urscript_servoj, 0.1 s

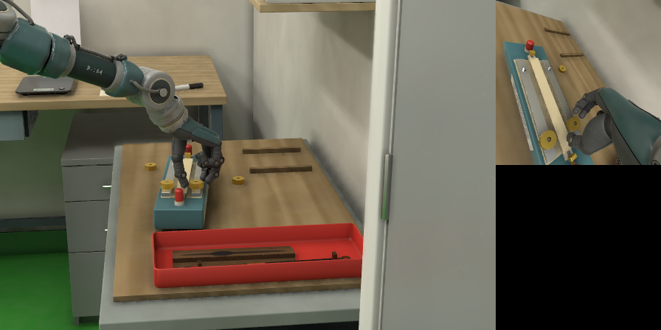R joints 44 75 -73 104 69 -30 2, 478 -289 85, 0 -1 -100, 85 52 -1, 34, tips 15 22 124, 24 71 125, 6 71 125, -10 40 66, -22 39 60. Torso joints 791. Base. Camera 415 -1785 623, 10 94 -32, 99 -11 0
servoj([0.7638, 1.3030, -1.2761, 1.8201, 1.2095, -0.5152, 0.0267])
rq_move(165)
set_thumb([0.015, 0.022, 0.124])
set_index([0.024, 0.071, 0.125])
set_middle([0.006, 0.071, 0.125])
set_ring([-0.010, 0.040, 0.066])
set_little([-0.022, 0.039, 0.060])
set_torso([0.791])
set_base([0.000, 0.000, 0.0000])

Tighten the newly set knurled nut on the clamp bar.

servoj([0.8016, 1.2818, -1.2835, 1.7280, 1.6174, -0.5694, -0.5480])
rq_move(164)
set_thumb([0.015, 0.023, 0.124])
set_index([0.024, 0.072, 0.125])
set_ring([-0.010, 0.040, 0.065])
set_little([-0.021, 0.039, 0.060])
set_base([0.000, 0.000, -0.0001])
